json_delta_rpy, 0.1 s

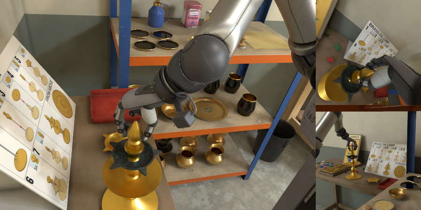R 533 39 243, 0 0 -100, 92 -39 0, 25, tips 14 20 104, 20 57 105, 4 57 105, -9 36 47. Base. Camera 549 392 578, -12 -79 -60, -99 7 10

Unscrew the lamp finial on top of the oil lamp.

{"arm": {"position": {"x": 0.0, "y": -0.3, "z": 0.1}, "rotation": {"roll": -0.1, "pitch": 0.1, "yaw": 11.4}, "grip": 0.12, "thumb": {"thumb_x": -0.9, "thumb_y": -1.1, "thumb_z": 0.5}, "index": {"index_x": 0.5, "index_y": 1.1, "index_z": 0.2}, "middle": {"middle_x": 0.7, "middle_y": 0.8, "middle_z": 1.0}}}
